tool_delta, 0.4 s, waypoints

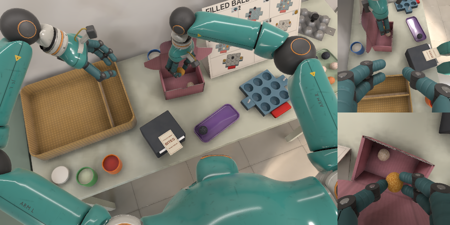R 12 763 498, -1 100 0, -79 -1 -62, 19, tips 0 -18 145, 12 17 147, -12 19 146. L -184 575 390, 55 82 14, 24 1 -97, 25, tips 0 22 145, 12 -20 146, -12 -20 146. Base. Camera 885, -4 92 40, 100 4 0

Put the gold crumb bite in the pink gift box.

R498501534500498500498t500501500i500499500m500500500 L500500500500500500501t500500500i500500500m500500500 B500500500
